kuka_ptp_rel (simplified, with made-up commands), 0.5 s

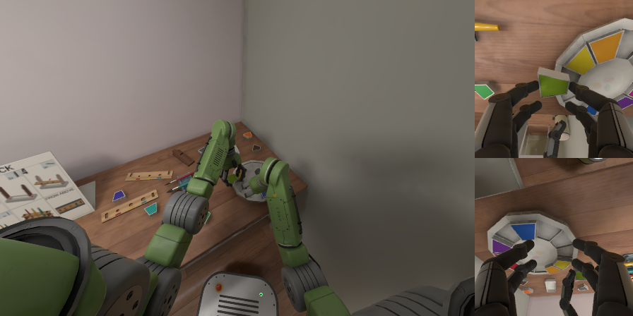R joints -22 -12 45 95 130 137 33, 482 -22 92, 32 17 -93, -48 88 0, 60, tips 18 -38 147, 18 38 147, -18 38 147, -18 -37 147. L joints -9 6 73 26 129 151 -100, 522 78 88, -19 -16 -97, 64 -77 0, 43, tips 18 29 147, 18 -30 147, -18 -28 146, -18 28 146. Torso joints 645. Base. Camera 111 10 709, 66 8 -75, 12 -99 0

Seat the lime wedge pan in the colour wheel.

R: PTP_REL {A1 -0.09, A2 -0.14, A3 0.09, A4 0.14, A5 -0.12, A6 0.07, A7 0.01}
R: GRIP(60.4)
L: PTP_REL {A1 -2.05, A2 13.65, A3 -14.29, A4 -6.91, A5 5.79, A6 -1.55, A7 -3.89}
L: GRIP(27.8)
